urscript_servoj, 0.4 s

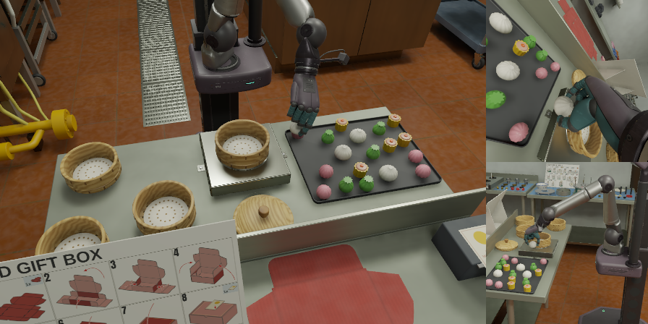R joints -49 18 -27 102 -32 39 46, 535 138 113, -3 -24 -97, 100 -8 -1, 26, tips 15 18 124, 15 76 125, 6 44 68, -10 41 61, -21 40 55. Torso joints 535. Base. Camera 1258 -170 775, -68 14 -72, 21 98 0
servoj([-0.8491, 0.3177, -0.4694, 1.7763, -0.5603, 0.6743, 0.8011])
rq_move(185)
set_thumb([0.015, 0.018, 0.124])
set_index([0.015, 0.076, 0.125])
set_middle([0.006, 0.044, 0.068])
set_ring([-0.010, 0.041, 0.061])
set_little([-0.021, 0.040, 0.055])
set_torso([0.535])
set_base([0.000, 0.000, 0.0000])

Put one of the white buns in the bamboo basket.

servoj([-0.3702, 0.1547, -0.2778, 1.8725, -0.0663, 0.4452, -0.2342])
rq_move(225)
set_thumb([0.015, 0.022, 0.124])
set_index([0.015, 0.071, 0.125])
set_ring([-0.010, 0.042, 0.060])
set_little([-0.021, 0.040, 0.054])
set_base([0.000, 0.000, 0.0003])
